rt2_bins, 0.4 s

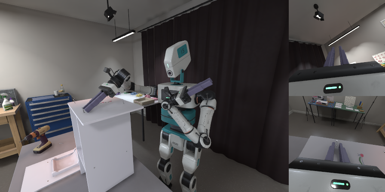R 758 -104 526, 82 -11 -57, -14 -99 0, 18. L 342 313 631, -9 83 55, 92 28 -26, 18. Base. Camera 970 481 703, -71 -67 -22, -68 73 -3

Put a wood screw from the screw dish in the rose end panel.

0 116 130 142 128 128 128 219 128 128 128 128 128 128 218 128 128 128
